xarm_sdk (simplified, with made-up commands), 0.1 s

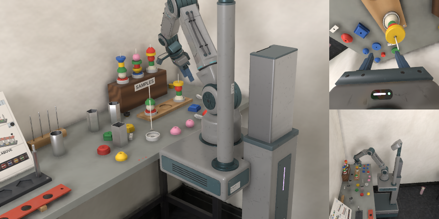R 493 -291 139, -17 -39 -90, 91 -41 1, 63. Base. Camera -842 1127 789, 67 -63 -39, -70 -71 -5
arm.set_servo_cartesian([492.8, -291.1, 138.9, 179.6, 25.2, 65.9])
arm.set_gripper_position(483)
base.move(0.0, 0.0, 0.0)

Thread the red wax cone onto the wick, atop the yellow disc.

arm.set_servo_cartesian([445.1, -287.2, 119.6, 179.5, 25.1, 63.3])
